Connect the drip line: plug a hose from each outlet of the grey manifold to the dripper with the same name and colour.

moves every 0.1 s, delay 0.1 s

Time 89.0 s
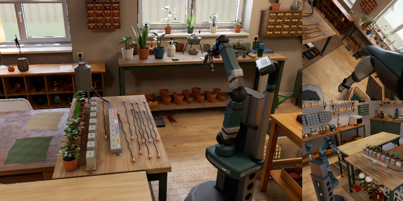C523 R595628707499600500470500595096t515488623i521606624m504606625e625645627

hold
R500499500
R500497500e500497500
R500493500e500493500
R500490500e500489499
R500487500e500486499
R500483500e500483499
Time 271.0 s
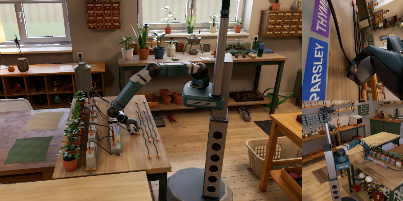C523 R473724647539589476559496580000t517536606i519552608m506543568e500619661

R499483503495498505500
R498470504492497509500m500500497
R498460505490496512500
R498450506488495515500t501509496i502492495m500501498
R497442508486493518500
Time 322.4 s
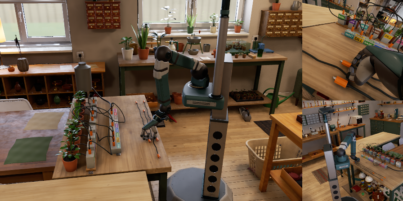C523 R494725627502592461401496485004t518533607i518561608m507544574e515591652

hold
Rt500505500i501495500
hold
Ri501495500
Rt499500500
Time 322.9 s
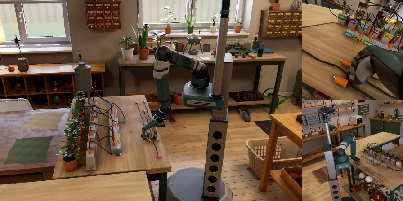C523 R494725627502592461401496485000t518536607i519558608m507544574e515591651

Rt500504497i501494497m500500499
Rt501511493i502488493m500500497
Rt501517489i503484489
Rt501513493i502489493m500500497
Rt501508496i501493496m500500497
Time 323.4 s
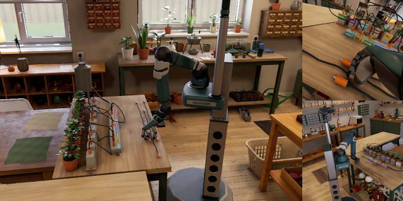C523 R494725627502592461401496485000t518537605i520553607m507544572e515591651

Rm500500497
Rt501509496i502492496m500500497
Rt501510495i501491495m500500497
Rm500500497
Rt501511495m500500497
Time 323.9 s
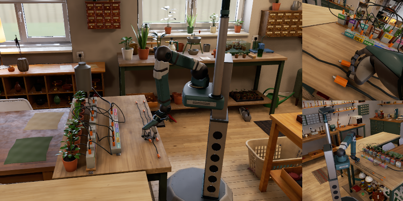C523 R494725627502592461401496485000t518537606i523553607m507544567e515591652

Rt501512494i497490494m500500497
R499496500501499501500t501514492i497488492
R498488500502496503500t502515491i499486491m500501498
R498476500504494506500t502516491i500485490
R497464500505491509500i502485490
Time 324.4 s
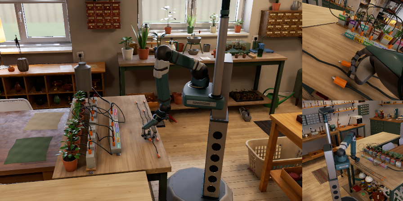C523 R494723628501593463402494483000t517538606i520554607m507544563e516589652

R495453501508488512500
R493444501510486514500t503516490
R489439501512485516500
R483439503514484518500
R473443505516485520500
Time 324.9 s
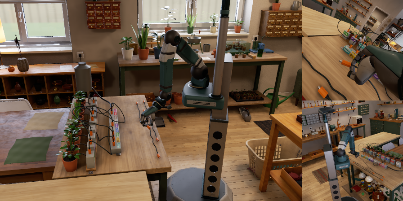C523 R490698629487596476411478460000t516538606i519554607m507545563e530567663

R465450508517487521500
R458457510518488522500
R456462511519489522500
R456469512520490521500
R457478512521490521500
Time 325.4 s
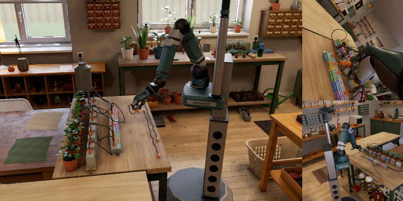C523 R470672633454589498436465431000t516538606i519554607m507545563e543554675

R458490511521491521500
R457498511522492521500
R458504512523492520500
R458508512523493520500
R462518511521494519500
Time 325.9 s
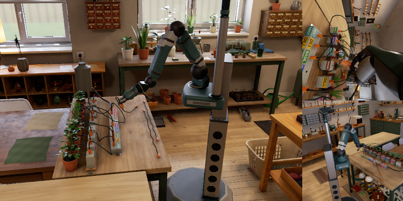C523 R444666640421558520462480410000t517538606i519554607m507545563e531562674

R468534509518496516500
R478546507514497511500
R489550504508498506500
R497546502503499503500
R499541501502500502500
